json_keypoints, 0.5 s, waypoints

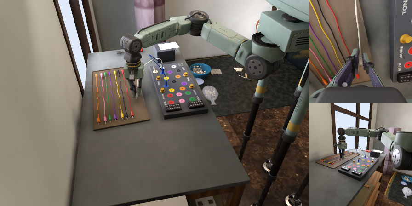R 747 -142 56, 0 0 -100, -97 23 0, 11. Base. Camera 782 781 728, -10 -77 -63, -98 17 -5
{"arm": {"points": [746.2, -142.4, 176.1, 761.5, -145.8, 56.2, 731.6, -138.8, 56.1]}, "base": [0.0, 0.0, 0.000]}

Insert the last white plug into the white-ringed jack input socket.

{"arm": {"points": [746.1, -178.8, 210.0, 760.8, -180.0, 90.0, 731.1, -180.2, 90.0]}}
